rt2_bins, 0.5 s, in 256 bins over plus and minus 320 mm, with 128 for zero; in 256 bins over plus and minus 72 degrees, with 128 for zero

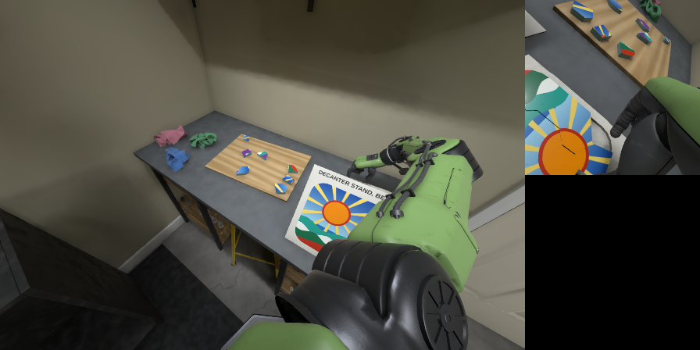R 263 -728 62, 3 -7 -100, 91 42 0, 29, tips 15 17 124, 15 77 125, 6 44 74, -10 40 66. Base. Head -40 45. Camera 124 -72 628, 54 -44 -72, -64 -77 0

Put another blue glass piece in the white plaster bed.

0 128 128 141 128 127 128 179 128 128 128 128 128 128 128 128 128 128 128 128 128 128 128 128 128
